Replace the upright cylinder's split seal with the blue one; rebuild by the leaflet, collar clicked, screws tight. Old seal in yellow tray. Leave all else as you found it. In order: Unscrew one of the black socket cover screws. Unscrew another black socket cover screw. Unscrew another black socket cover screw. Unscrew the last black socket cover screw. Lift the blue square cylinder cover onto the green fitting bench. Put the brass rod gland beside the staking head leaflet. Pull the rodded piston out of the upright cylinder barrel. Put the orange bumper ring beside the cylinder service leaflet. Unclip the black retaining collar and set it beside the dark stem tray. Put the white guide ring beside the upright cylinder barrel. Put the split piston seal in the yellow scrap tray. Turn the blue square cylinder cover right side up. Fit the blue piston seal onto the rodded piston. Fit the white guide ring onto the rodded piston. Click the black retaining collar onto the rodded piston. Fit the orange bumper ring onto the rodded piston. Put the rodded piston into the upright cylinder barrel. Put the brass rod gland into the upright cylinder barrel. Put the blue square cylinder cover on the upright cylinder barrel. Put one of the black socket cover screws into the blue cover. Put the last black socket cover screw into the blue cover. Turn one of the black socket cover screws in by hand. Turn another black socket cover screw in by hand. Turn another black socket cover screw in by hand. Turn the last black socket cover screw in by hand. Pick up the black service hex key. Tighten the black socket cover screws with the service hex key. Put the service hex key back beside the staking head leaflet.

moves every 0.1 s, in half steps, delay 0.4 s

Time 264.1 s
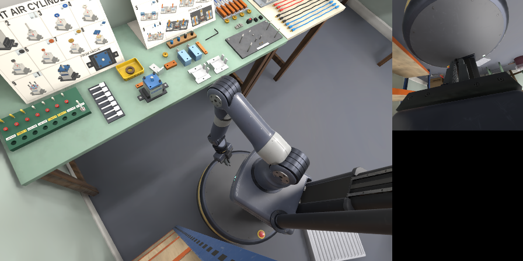C566 R579782327546581464561500579009e544650355

R475402516
R482400509
R485396507
R487396506
R489396505
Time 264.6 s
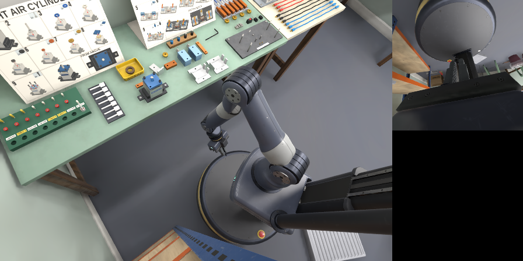C566 R569758334547581465560500580009e553626345

R491396501
R493398500
R493404500
R494414499
R497438499
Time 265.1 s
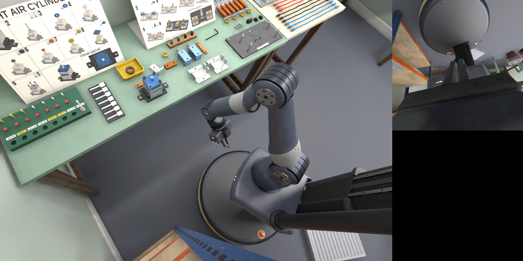C566 R566730335547581465560500580009e568607332

R499464498
R498482501
R498490501
hold
hold
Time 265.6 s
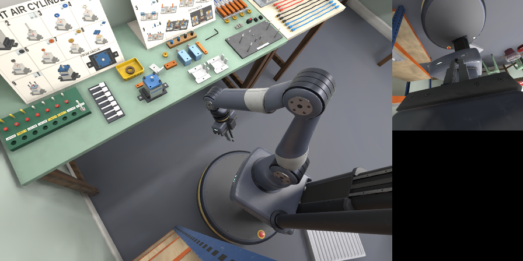C566 R564711335547581465560500580009e580598322

hold
R502496499
R502488499e502488499
R501476502e500476500
R501466502e498464501
R500456500e502458499
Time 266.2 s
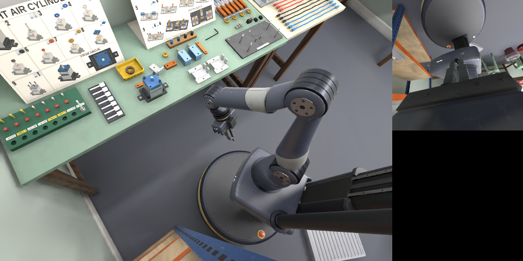C566 R564710335547581465560500580009e580598321

R502448499e506456494
R502452499e505458497
R500460500e500460500
R500460500e498460501
R501458502e500458500
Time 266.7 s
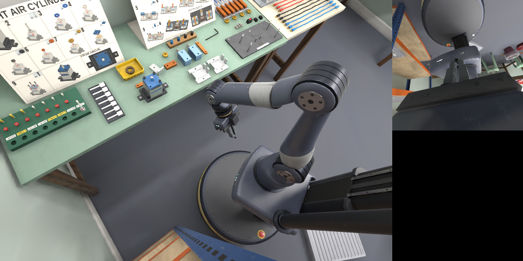C566 R564699335547581465560500580009e581589321

R503458501e500458500
R502458499e500458500
R502458499e500458500
R500458500e500458500
R501460502e498460501
